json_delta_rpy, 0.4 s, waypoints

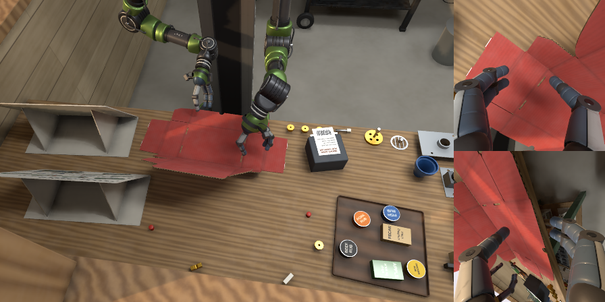R 336 -73 29, 66 2 -75, -72 31 -62, 66, tips 0 -42 146, 12 41 146, -12 42 147. L 562 150 87, 28 6 -96, 43 -90 7, 66, tips 0 42 145, 12 -41 146, -12 -41 146. Base. Camera 1144 141 1057, -50 -8 -86, -8 100 -4

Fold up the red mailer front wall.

{"right": {"position": {"x": 2.9, "y": -5.4, "z": -5.4}, "rotation": {"roll": -14.0, "pitch": -5.3, "yaw": 5.3}, "grip": 0.53, "thumb": {"thumb_x": 0.0, "thumb_y": -0.2, "thumb_z": 0.0}, "index": {"index_x": 0.0, "index_y": 0.2, "index_z": 0.4}, "middle": {"middle_x": 0.0, "middle_y": 0.3, "middle_z": 0.0}}, "left": {"position": {"x": -43.6, "y": -107.1, "z": -25.5}, "rotation": {"roll": 11.2, "pitch": -2.8, "yaw": -30.1}, "thumb": {"thumb_x": 0.0, "thumb_y": -0.1, "thumb_z": 0.1}, "index": {"index_x": 0.0, "index_y": 0.2, "index_z": 0.1}, "middle": {"middle_x": 0.0, "middle_y": 0.1, "middle_z": -0.8}}, "base": {"forward": 0.0, "left": -0.1, "turn_left": 0.0}}
